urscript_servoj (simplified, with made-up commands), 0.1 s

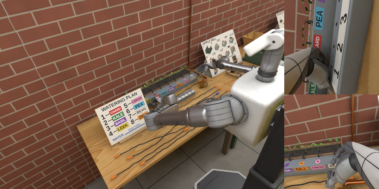R joints 22 55 -24 97 62 -39 55, 706 -358 127, 19 68 -71, 96 -27 0, 11, tips 17 31 122, 18 70 124, 7 47 80, -11 44 71. L joints 53 30 -84 83 2 -75 53, 720 151 9, 28 61 -74, -92 39 -3, 2, tips 17 -35 122, 21 -59 122, 7 -47 72, -11 -44 64. Torso joints 764. Base. Camera -227 740 1003, 70 -38 -60, -55 -83 -12
right: servoj([0.3820, 0.9621, -0.4104, 1.6866, 1.0901, -0.6765, 0.9581])
right: rq_move(229)
right: set_thumb([0.017, 0.031, 0.122])
right: set_index([0.018, 0.070, 0.124])
right: set_middle([0.007, 0.047, 0.080])
right: set_ring([-0.011, 0.044, 0.071])
left: servoj([0.9259, 0.5235, -1.4719, 1.4492, 0.0391, -1.3078, 0.9273])
left: rq_move(250)
left: set_thumb([0.017, -0.035, 0.122])
left: set_index([0.021, -0.059, 0.122])
left: set_middle([0.007, -0.047, 0.072])
left: set_ring([-0.011, -0.044, 0.064])
set_torso([0.764])
set_base([0.000, 0.000, 0.0000])

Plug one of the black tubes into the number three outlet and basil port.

right: servoj([0.3840, 0.9600, -0.4122, 1.6819, 1.0915, -0.6759, 0.9551])
right: rq_move(212)
right: set_thumb([0.016, 0.026, 0.122])
right: set_index([0.017, 0.075, 0.124])
right: set_middle([0.007, 0.047, 0.079])
right: set_ring([-0.011, 0.044, 0.072])
left: servoj([0.9253, 0.5127, -1.4765, 1.4333, 0.0315, -1.3157, 0.9330])
left: rq_move(255)
left: set_thumb([0.020, -0.057, 0.113])
left: set_index([0.023, -0.043, 0.112])
left: set_middle([0.007, -0.047, 0.069])
left: set_ring([-0.011, -0.045, 0.061])
set_base([0.000, 0.000, -0.0002])
